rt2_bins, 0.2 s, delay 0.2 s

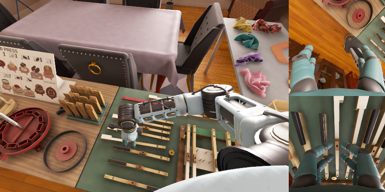R 376 -78 63, -1 0 -100, 83 -55 0, 17, tips 19 -17 131, 19 17 131, -19 17 131, -19 -16 131. L 339 409 371, 0 0 -100, 0 -100 0, 112, tips 19 66 131, 19 -66 131, -19 -66 131, -19 66 131. Base. Camera 121 -29 729, 56 -25 -79, -41 -91 0

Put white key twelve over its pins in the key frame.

0 128 128 128 128 128 128 217 128 128 128 128 128 128 128 128 128 128 128 128 128 128 128 128 128 128 0 128 128 128 128 128 128 128 128 128 128 128 128 128 128 128
